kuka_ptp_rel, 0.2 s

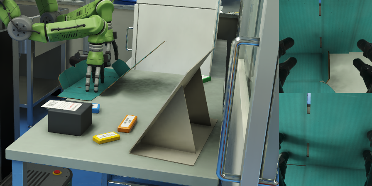R joints -19 -25 48 77 137 124 60, 397 -86 815, 1 0 -100, -11 99 0, 126, tips 18 -74 147, 18 74 147, -18 74 147, -18 -74 146. L joints -17 -21 34 103 121 141 48, 400 121 879, 13 4 -99, 4 100 4, 100, tips 18 58 146, 18 -58 147, -18 -59 146, -18 58 146. Torso joints 754. Base. Camera 932 -1877 1342, -18 94 -29, 98 20 6

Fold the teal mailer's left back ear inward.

R: PTP_REL {A1 -0.03, A2 -0.06, A3 0.02, A4 0.06, A5 -0.02, A6 0.01, A7 0.02}
R: GRIP(116.7)
L: PTP_REL {A1 1.47, A2 2.68, A3 5.68, A4 -10.56, A5 -5.87, A6 9.84, A7 -8.96}
L: GRIP(99.8)
